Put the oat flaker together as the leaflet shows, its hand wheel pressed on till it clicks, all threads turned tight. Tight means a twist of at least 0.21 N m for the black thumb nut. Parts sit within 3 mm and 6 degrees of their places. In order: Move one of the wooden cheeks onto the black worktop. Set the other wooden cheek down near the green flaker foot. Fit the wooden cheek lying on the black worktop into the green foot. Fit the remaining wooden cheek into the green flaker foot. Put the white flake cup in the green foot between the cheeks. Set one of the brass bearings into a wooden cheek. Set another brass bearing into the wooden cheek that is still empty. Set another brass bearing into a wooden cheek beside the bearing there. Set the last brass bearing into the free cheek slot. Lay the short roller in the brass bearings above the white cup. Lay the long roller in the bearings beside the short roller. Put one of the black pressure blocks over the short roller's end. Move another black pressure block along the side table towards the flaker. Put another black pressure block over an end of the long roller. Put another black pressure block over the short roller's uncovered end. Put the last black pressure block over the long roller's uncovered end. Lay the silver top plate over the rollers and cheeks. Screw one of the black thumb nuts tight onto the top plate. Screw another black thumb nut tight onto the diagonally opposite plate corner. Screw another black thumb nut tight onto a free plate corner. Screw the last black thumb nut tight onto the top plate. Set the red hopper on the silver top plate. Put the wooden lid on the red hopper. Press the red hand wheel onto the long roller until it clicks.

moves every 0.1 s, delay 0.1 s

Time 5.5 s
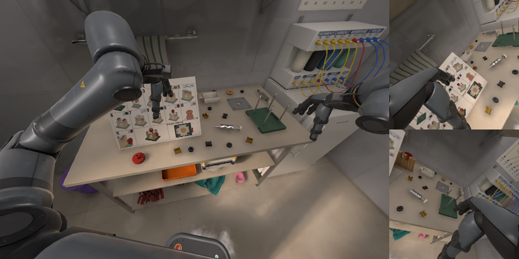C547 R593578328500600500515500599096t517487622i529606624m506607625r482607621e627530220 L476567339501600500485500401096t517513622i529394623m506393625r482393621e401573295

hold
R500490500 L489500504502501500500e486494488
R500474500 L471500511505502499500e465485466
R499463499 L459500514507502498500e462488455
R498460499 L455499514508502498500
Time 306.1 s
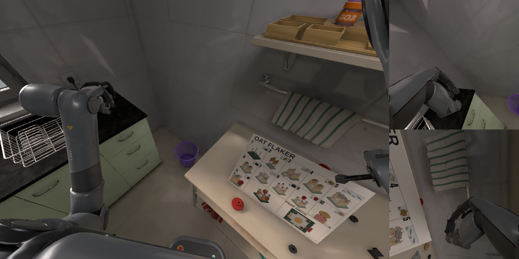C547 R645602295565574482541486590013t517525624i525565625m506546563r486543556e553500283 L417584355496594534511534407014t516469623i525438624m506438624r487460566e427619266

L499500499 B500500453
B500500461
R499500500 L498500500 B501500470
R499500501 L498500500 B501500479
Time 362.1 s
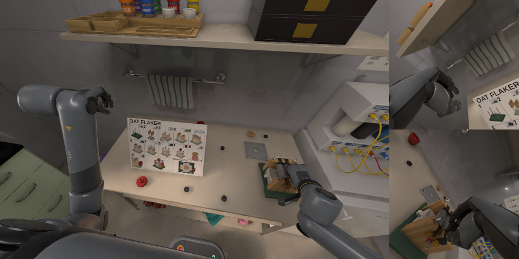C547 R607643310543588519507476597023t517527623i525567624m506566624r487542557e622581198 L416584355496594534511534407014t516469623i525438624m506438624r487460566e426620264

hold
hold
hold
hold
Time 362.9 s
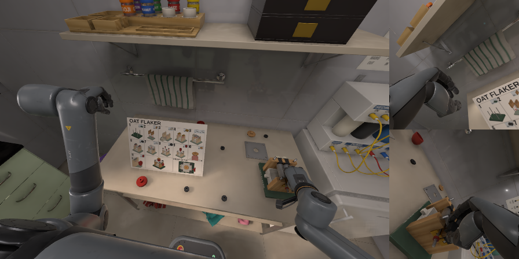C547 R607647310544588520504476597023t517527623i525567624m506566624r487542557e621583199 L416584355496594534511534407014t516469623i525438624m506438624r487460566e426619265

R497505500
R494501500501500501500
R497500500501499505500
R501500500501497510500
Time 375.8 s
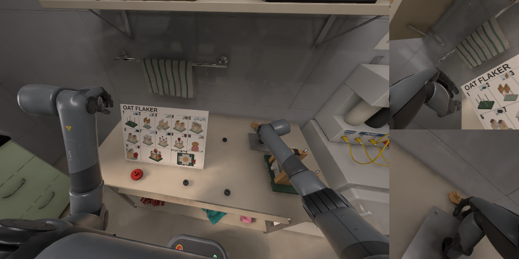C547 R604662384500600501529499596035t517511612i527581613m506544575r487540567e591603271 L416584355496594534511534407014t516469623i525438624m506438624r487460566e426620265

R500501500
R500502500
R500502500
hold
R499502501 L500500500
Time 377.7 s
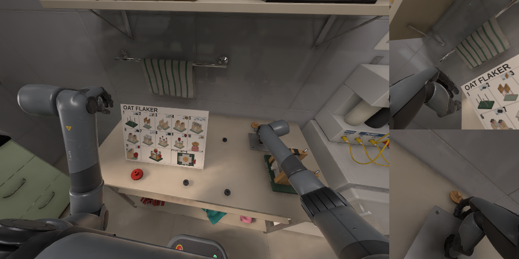C547 R604663384500600501529499596025t516518608i527575609m506544571r487540562e591603272 L416584355496594534511534407014t516469623i525438624m506438624r487460566e426620265

R501501499m500500497r500500497
R501498499
R501495499t505525491i498476489m500500497r500501497
R501492500
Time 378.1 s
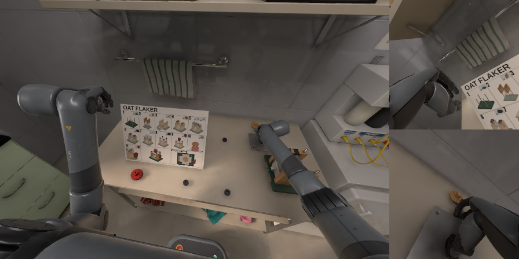C547 R604663384500600501529499596025t515518608i527575609m506544567r487540559e591603271 L416584355496594534511534407014t516469623i525438624m506438624r487460566e426619265

R500492501m500500497
Rm500501498r500501499
R499497500
hold
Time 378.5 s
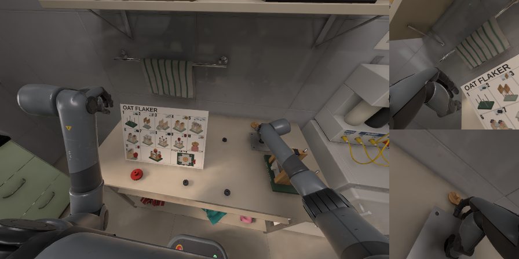C547 R604661384500600501529499596025t515518609i527575609m506544564r487542557e591603271 L416584355496594534511534407014t516469623i525438624m506438624r487460566e426619265

L499500499
R500492500
R500481500t506526490m500500499r500501500
R501468499500498500500
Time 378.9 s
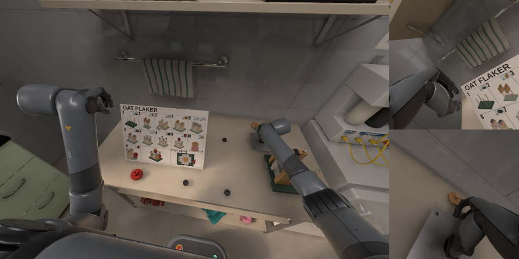C547 R604659384500600501529499596025t515518609i526574609m506545564r487542557e592603270 L416584355496594534511534407014t516469623i525438624m506438624r487460566e426619264

R505456497499493500500
R508455495499487500500
R512463493498483500500 L501499499
R514473491498482499500
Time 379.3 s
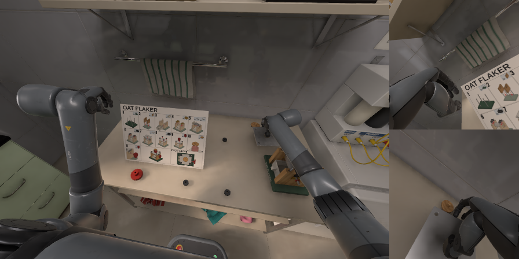C547 R606642383500600501516499599025t515518610i526574609m506545563r486543557e600598268 L416584355496594534511534407014t516469623i525438624m506438624r487460566e426619265

R514477492498481499500
R512478492498481500500
R511478491498481500500t507526489
R510478488498481499500
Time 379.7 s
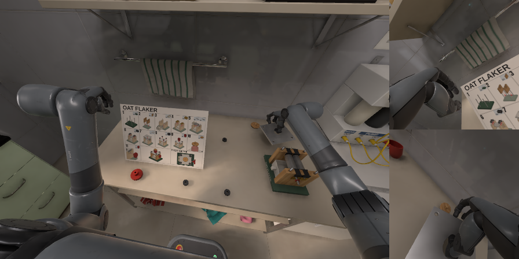C547 R612633379502600499488501599025t515518610i526574609m506545563r486543557e606592267 L416584355496594534511534407014t516469623i525438624m506438624r487460566e426619265

R509478486498481499500
R506478483498481499500 L499500499
R503478478497481499500 L500500500
R499478472497481500500 L500500500
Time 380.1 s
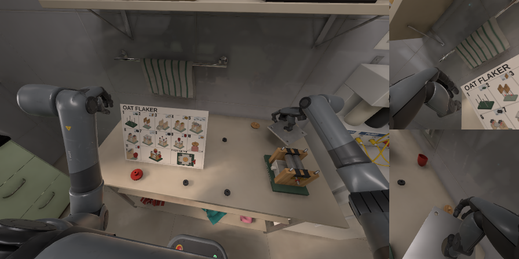C547 R615624372504600498460504592025t517518610i526574609m506545563r486543557e612588265 L416584355496594534511534407014t516469623i525438624m506438624r487460566e426619265

R495478465498481500500
R490479460498481499500
R487479456497481499500
R485479455497481499500e515494473
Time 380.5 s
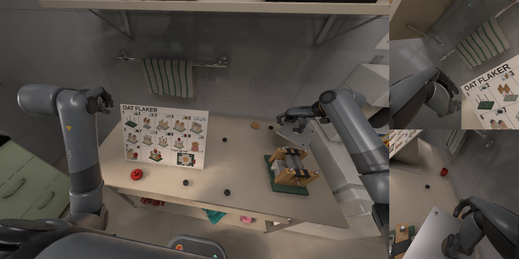C547 R612615357507600497435506576025t517518610i526574609m506545563r486543557e618587255 L416584355496594534511534407014t516469623i525438624m506438624r487460566e426619265

R485479455497481499500
R486479455497481500500
R485480455497481500500 L499500499
R487489460497481499500
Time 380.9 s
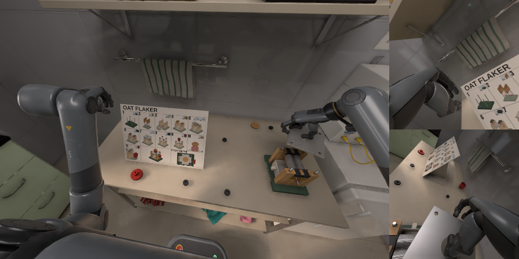C547 R607607338509600497417509554025t517518610i526574609m506545563r486543557e623584244 L416584355496594534511534407014t516469623i525438624m506438624r487460566e426620265

R490503469497482499500
R494516482497485500500
R497524493498489500500
R499524498499492499500
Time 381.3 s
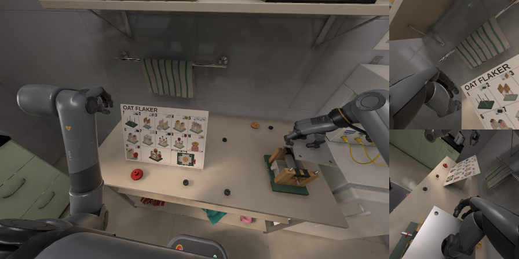C547 R603609327510599497406511532025t517518610i526574609m506545563r486543557e624586240 L416584355496594534511534407014t516469623i525438624m506438624r487460566e426620265

R500519499499494499500
R500511499
hold
hold
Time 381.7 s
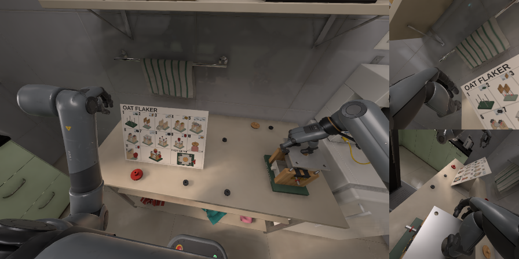C547 R603617327511599497404512525025t517518610i526574609m506545563r486543557e623587240 L416584355496594534511534407014t516469623i525438624m506438624r487460566e426620265

L500500500
hold
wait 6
R500507499497499499500
R500515498495499500500
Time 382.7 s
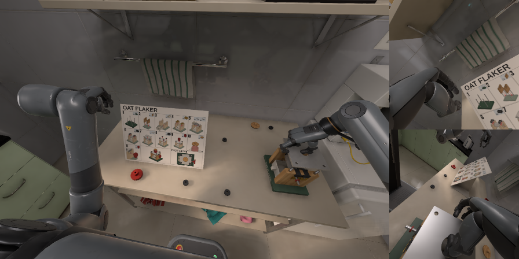C547 R603618326511599495404512524025t517518610i526574609m506545563r486543557e623587241 L416584355496594534511534407014t516469623i525438624m506438624r487460566e426620265

R500516498t505527487i498477490
R500512499498500500500
R500510499
R499507500
